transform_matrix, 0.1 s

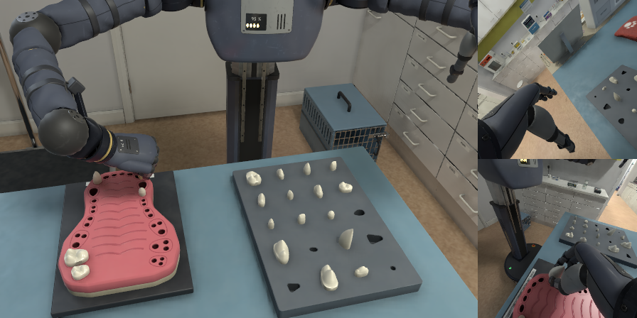R 439 -290 116, -45 -8 -89, -18 98 0, 7, tips 15 32 124, 15 62 126, 7 45 64, -10 42 57, -21 42 52. L 546 274 324, 0 0 -100, -100 0 0, 96, tips 15 12 123, 21 -106 124, 4 -106 125, -13 -107 122, -28 -104 102. Base. Camera 1133 -159 682, -77 8 -63, 8 100 2
right matrix: -0.876 -0.175 -0.449 0.439 -0.156 0.985 -0.081 -0.290 0.457 -0.001 -0.890 0.116; gripper: 0.007; thumb: 0.015 0.032 0.124; index: 0.015 0.062 0.126; middle: 0.007 0.045 0.064; ring: -0.010 0.042 0.057; little: -0.021 0.042 0.052
left matrix: 0.000 -1.000 0.000 0.546 -1.000 0.000 -0.001 0.274 0.001 0.000 -1.000 0.324; gripper: 0.096; thumb: 0.015 0.012 0.123; index: 0.021 -0.106 0.124; middle: 0.004 -0.106 0.125; ring: -0.013 -0.107 0.122; little: -0.028 -0.104 0.102
base: 0.000 0.000 0.000

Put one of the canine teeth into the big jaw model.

right matrix: -0.876 -0.175 -0.449 0.439 -0.160 0.984 -0.073 -0.290 0.455 0.008 -0.891 0.111; gripper: 0.000; thumb: 0.016 0.040 0.122; index: 0.017 0.055 0.123; ring: -0.011 0.042 0.057
